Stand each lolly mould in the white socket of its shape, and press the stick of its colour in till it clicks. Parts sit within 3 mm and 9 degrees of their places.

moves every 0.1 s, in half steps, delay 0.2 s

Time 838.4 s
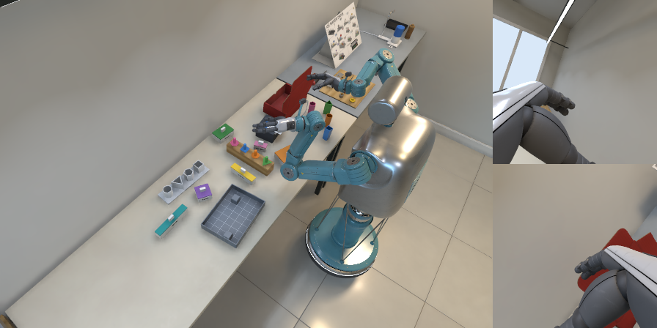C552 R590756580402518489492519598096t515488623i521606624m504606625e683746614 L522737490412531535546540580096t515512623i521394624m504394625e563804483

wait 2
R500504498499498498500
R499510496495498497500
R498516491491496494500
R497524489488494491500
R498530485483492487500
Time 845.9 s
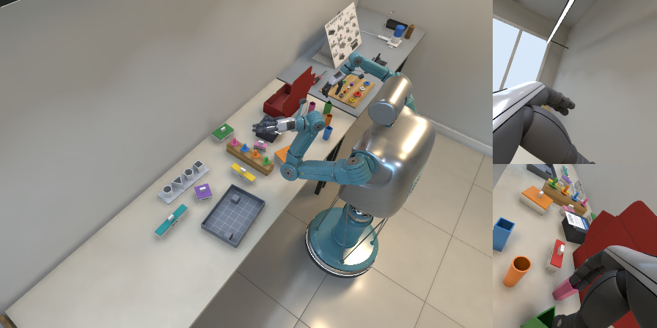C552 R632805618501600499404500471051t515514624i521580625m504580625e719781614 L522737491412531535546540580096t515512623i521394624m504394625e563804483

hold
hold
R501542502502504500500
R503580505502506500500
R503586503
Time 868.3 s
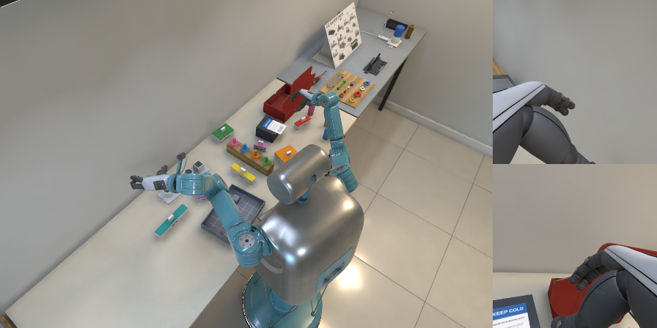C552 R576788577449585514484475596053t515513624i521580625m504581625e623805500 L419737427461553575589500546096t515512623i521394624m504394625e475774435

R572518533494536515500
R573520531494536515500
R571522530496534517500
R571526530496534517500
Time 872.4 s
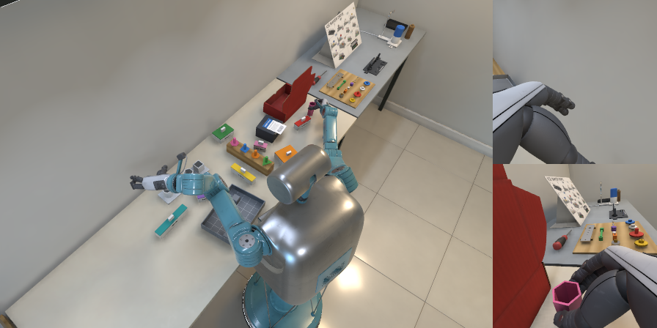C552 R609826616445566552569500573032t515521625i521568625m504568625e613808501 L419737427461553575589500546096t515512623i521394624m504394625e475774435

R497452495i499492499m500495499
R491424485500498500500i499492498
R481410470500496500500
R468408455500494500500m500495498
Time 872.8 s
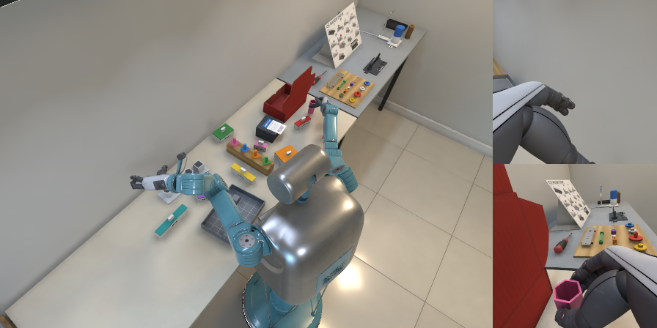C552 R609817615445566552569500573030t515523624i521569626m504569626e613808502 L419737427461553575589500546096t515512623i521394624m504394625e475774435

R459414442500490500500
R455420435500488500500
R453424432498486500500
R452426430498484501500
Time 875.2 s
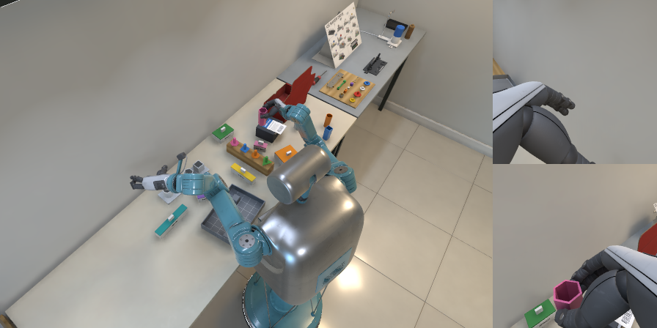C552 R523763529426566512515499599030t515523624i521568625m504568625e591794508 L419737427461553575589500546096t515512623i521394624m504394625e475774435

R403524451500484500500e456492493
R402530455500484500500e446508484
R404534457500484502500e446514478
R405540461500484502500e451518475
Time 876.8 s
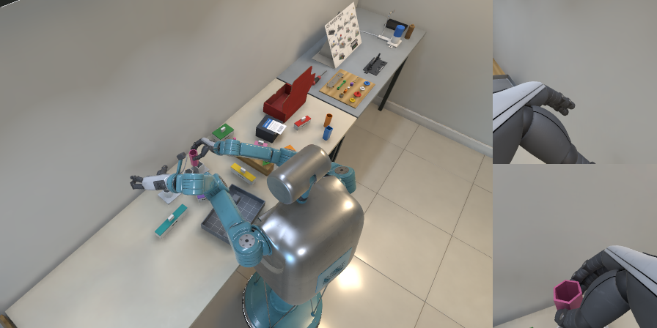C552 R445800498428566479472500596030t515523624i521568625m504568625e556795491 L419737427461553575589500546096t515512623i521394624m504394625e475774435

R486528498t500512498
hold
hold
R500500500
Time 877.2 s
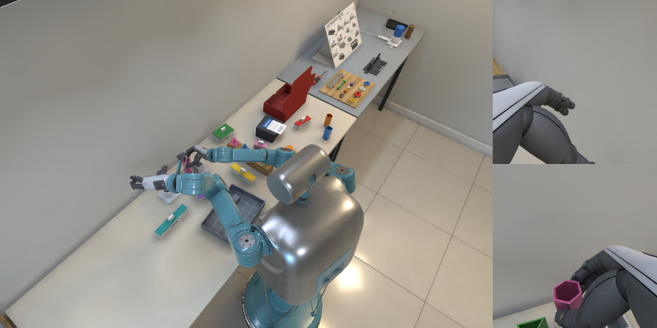C552 R438809496428566477469499595030t515523624i521568625m504568625e552792488 L419737427461553575589500546096t515512623i521394624m504394625e475774435

hold
R500506502
R499514504e503496505
R499524504e504492507
R500530502e504492507
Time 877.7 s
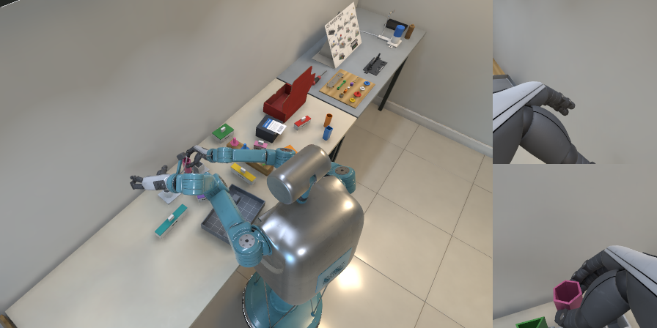C552 R438810496428566477469500595030t515523624i521568625m504568625e552792489 L419737427461553575589500546096t515512623i521394624m504394625e475774435

R502540500e505498505
R502548500e505500503
R500544502e501498502
R500534500e499494504
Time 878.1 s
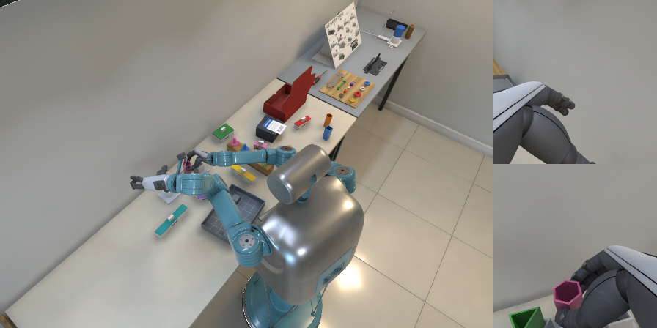C552 R438817496428566477469500595030t515523624i521568625m504568625e553792490 L419737426461553575589500546096t515512623i521394624m504394625e475774435

R500520500e499492504
R500510500e500492502
R500504500e500494502
hold
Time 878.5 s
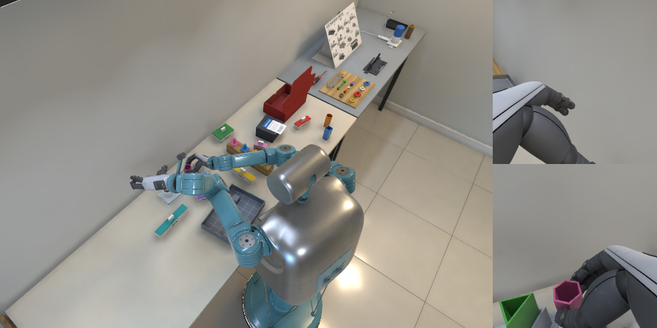C552 R438823496428566477469499595030t515523624i521568625m504568625e553791490 L419737427461553575589500546096t515512623i521394624m504394625e475774435

R500502500
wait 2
Rt500506499i500497499m500498499
Rt501500500i500499500m500499500
Rt500499500i500501500m500501500
Rt500498500i500502500m500502500
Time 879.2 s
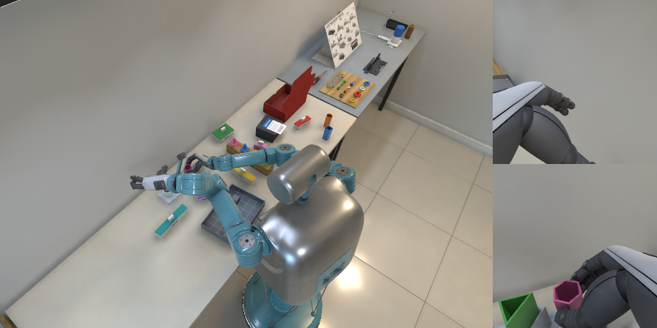C552 R438823496428566477469499595032t515522625i521569625m504569625e553790491 L419737427461553575589500546096t515512623i521394624m504394625e475774435

Rt499498500i500502500m500503500
Rt499497500i500503500m500503500
Rt500493500i500508500m500509500
Rt500493500i500509500m500509500
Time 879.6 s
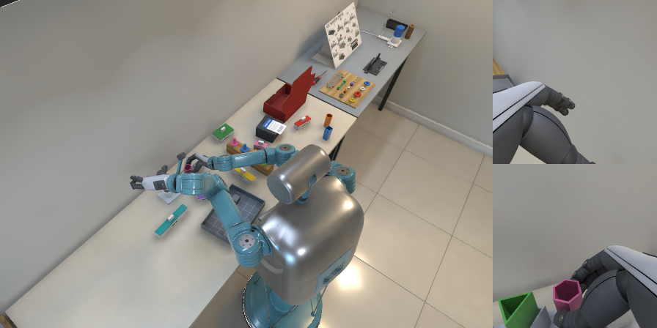C552 R438824496428566477469500595036t515520625i521571625m504571625e553790491 L419737427461553575589500546096t515512623i521394624m504394625e475774435

Ri500507500
Rm500503500
hold
hold
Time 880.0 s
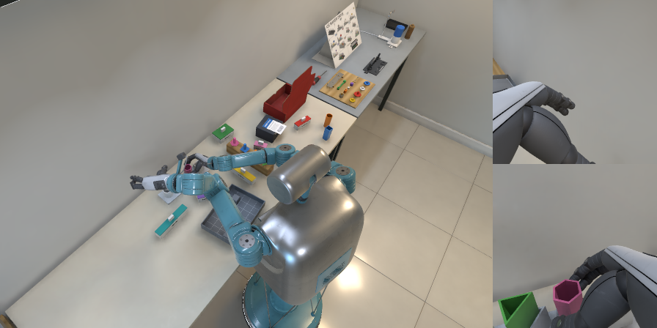C552 R438824496428566477469500595053t515513625i521580625m504581625e553790491 L419737427461553575589500546096t515512623i521394624m504394625e475774435

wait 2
R508492502
R519478505
R531462510
R536454513
R538452514
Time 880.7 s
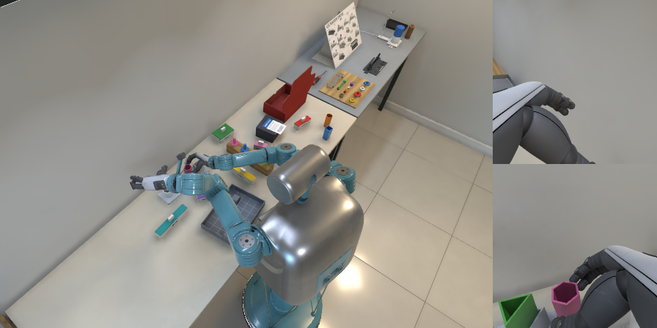C552 R440822497428566477469500595053t515513625i521580625m504581625e555790492 L419737427461553575589500546096t515512623i521394624m504394625e475774435

R536454511e533476531
R529466509
R514482503
hold
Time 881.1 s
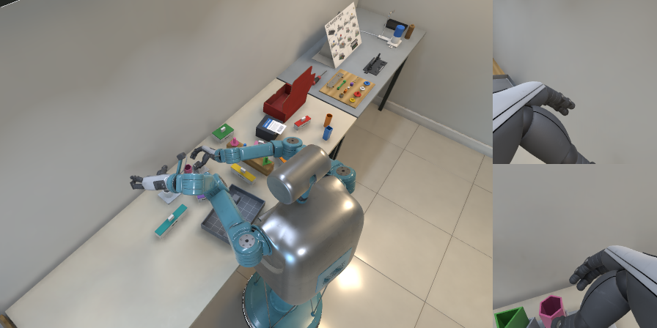C552 R448812499428566477469499595053t515513625i521580625m504581625e562786499 L419737427461553575589500546096t515512623i521394624m504394625e475774435

hold
hold
hold
Re500528492
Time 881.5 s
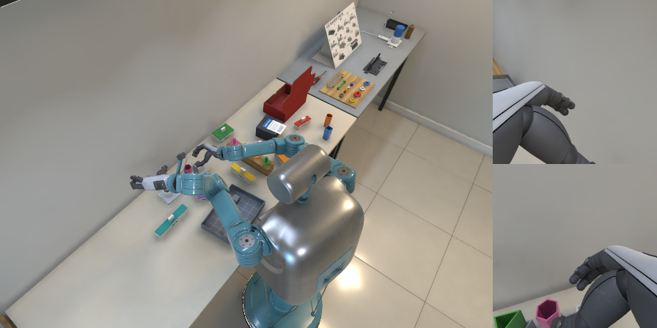C552 R449809500428566477469500595053t515513625i521580625m504581625e563785501 L419737427461553575589500546096t515512623i521394624m504394625e475774435

Re499552479
Re497562470
Re494560466
Re491560461
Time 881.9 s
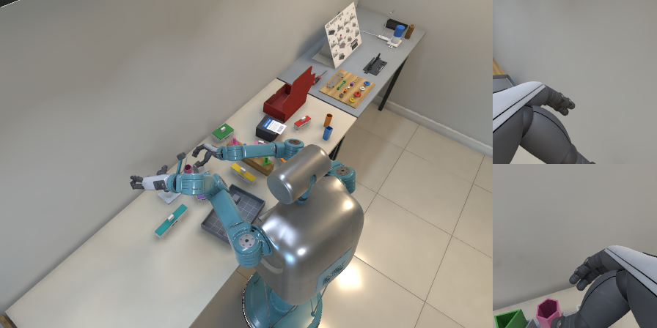C552 R449809500428566477469500595053t515513625i521580625m504581625e563790499 L419737427461553575589500546096t515512623i521394624m504394625e475774435

Re489556456
Re486552451
Re485546447
Re483540446
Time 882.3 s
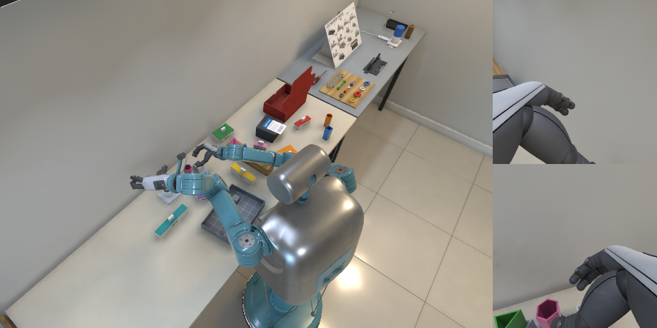C552 R449809500428566477469500595053t515513625i521580625m504581625e560805488 L419737427461553575589500546096t515512623i521394624m504394625e475774435

hold
R500502502
hold
hold
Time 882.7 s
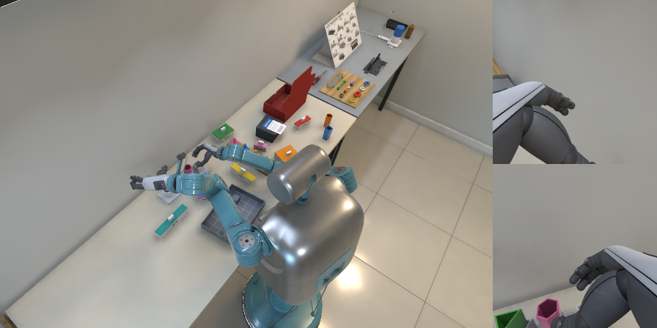C552 R449810500428566477469500595053t515513625i521580625m504581625e558810481 L419737426461553575589500546096t515512623i521394624m504394625e475774435

hold
R536496521500502500500t500502500i500499500m500499500e534504527
R576492544500504500500e568504557
R597492556500508500500t500501500e585504563
R597492556498512500500e579514539
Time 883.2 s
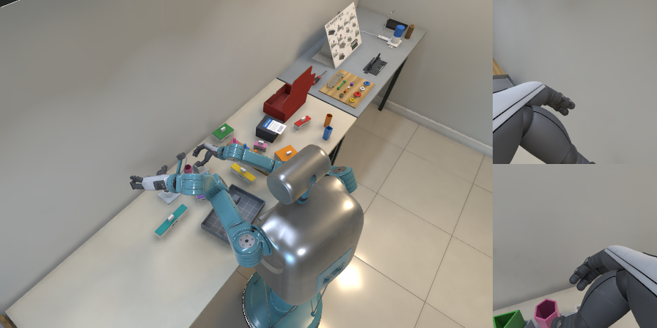C552 R454809503428566478470499595052t515514625i521580625m504580625e565810487 L419737426461553575589500546096t515512623i521394624m504394625e475774435

R596494553498516500500
R598494554499520498500
R602494553499520498500
R603494551500520498500
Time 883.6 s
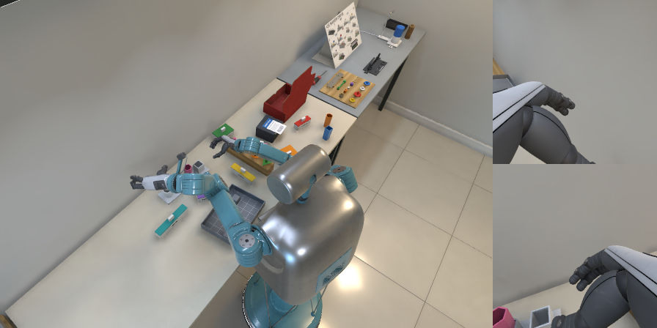C552 R472808513426565483478500598050t515514625i521580625m504580625e577813492 L419737427461553576589500546096t515512623i521394624m504394625e475774435

R602496545500520498500e577508513
R603498541499520498500e578504509
R606498539499520498500e579502506
R607498535499520498500e581502500
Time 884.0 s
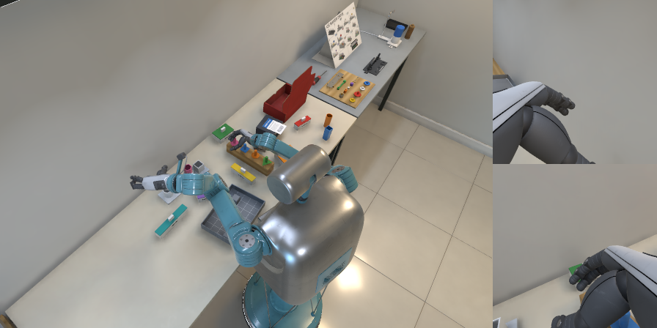C552 R494806524425566495493500600050t515514625i521580625m504580625e593815495 L419737427461553576589500546096t515512623i521394624m504394625e475774435

R608500531500520498500e583500496
R608500529500520500500e587496491
R607500527498520500500e587490489
R607500527499520498500
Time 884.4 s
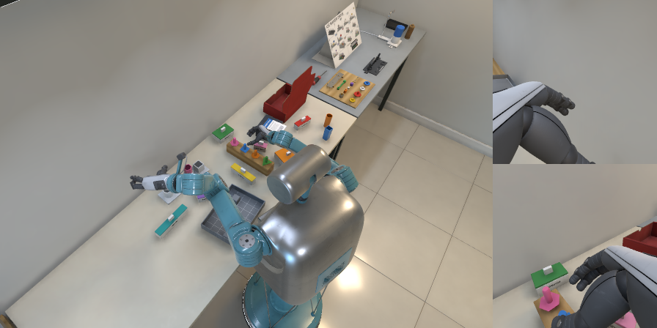C552 R516806532426567505508501600050t515514625i521580625m504580625e610816495 L419737427461553576589500546096t515512623i521394624m504394625e475774435

R609502528499520498500
R609502528500520498500
R609500526500520498500
R608500523499522498500
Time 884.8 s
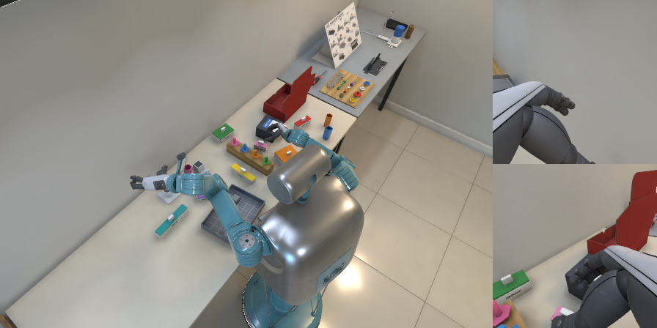C552 R542806540428567517524501597050t515514625i521580625m504580625e634812490 L419737427461553576589500546096t515512623i521394624m504394625e475774435

R609502519499522498500e579472458
R609502517500520498500e573478448
R612500516500520498500e558494441
R612500514499520498500
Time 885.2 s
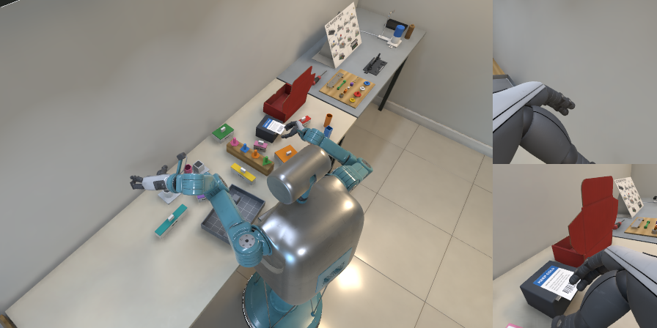C552 R563806544432568526537502593050t515514625i521580625m504580625e647808484 L419737427461553576589500546096t515512623i521394624m504394625e475774435

R612502512499522498500
R613502510499522498500
R612502508500522498500
R612502506500522498500e513514441
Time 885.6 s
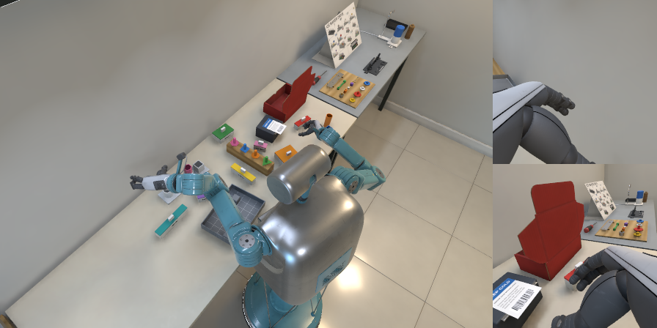C552 R586806548437569535549501587050t515514625i521580625m504580625e656809471 L419737427461553575589500546096t515512623i521394624m504394625e475774435

R612502506499522498500e513508448
R612502508499520498500e509506455
R611508510500520498500e505508458
R606514514500520498500e502506468
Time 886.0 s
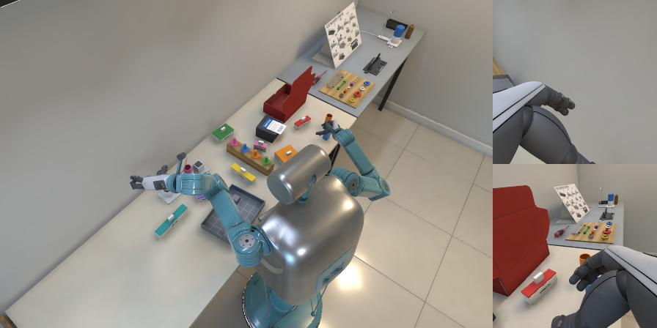C552 R610806549443570544562501578050t515514625i521580625m504580625e660812459 L419737427461553575589500546096t515512623i521394624m504394625e475774435

R581526523500516500500e498506483
R550536529500510500500
R523528522
hold
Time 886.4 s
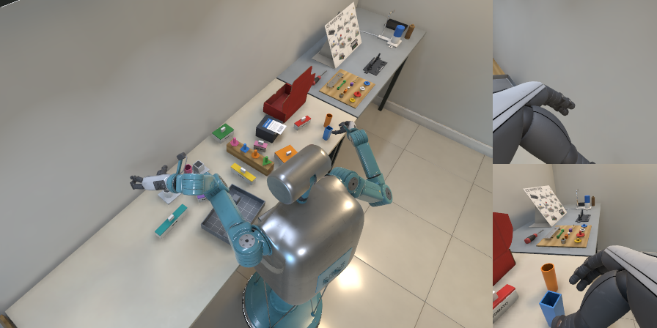C552 R632809553450570551572501570050t515514625i521580625m504580625e660813452 L419737426461553576589500546096t515512623i521394624m504394625e475774435

R500500500500502498500
hold
hold
hold
